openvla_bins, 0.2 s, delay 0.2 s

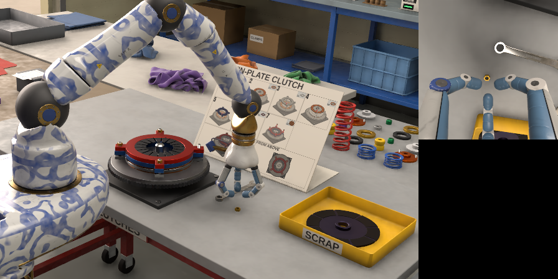R 75 144 1736, -7 93 37, 85 -14 51, 24, tips 0 -21 133, 17 10 132, -17 10 132. Base. Camera 822, 6 -93 -37

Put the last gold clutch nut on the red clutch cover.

129 128 128 128 128 128 44 128 128 128 128 128 128 128 128 128 128 128 128
